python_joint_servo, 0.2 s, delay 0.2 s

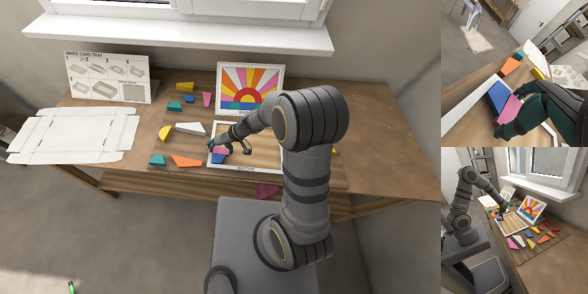R joints -23 27 -7 122 68 41 -128, 374 199 40, -1 -1 -100, 4 100 -1, 68, tips 13 0 105, 18 81 106, 3 81 105. Torso joints 475. Base. Camera 7 166 691, 51 5 -86, 10 -100 0
arm.servo_j([-0.396, 0.464, -0.126, 2.133, 1.192, 0.721, -2.237])
arm.gripper.move(0.068)
arm.move_thumb(0.013, 0.000, 0.105)
arm.move_index(0.018, 0.081, 0.106)
arm.move_middle(0.003, 0.081, 0.105)
torso.move(0.475)
base.move(0.000, 0.000, 0.000)

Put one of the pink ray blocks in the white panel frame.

arm.servo_j([-0.408, 0.412, -0.142, 2.137, 1.141, 0.741, -2.171])
arm.gripper.move(0.071)
arm.move_thumb(0.013, -0.002, 0.105)
arm.move_index(0.018, 0.080, 0.106)
arm.move_middle(0.003, 0.084, 0.105)
base.move(0.000, 0.000, 0.001)
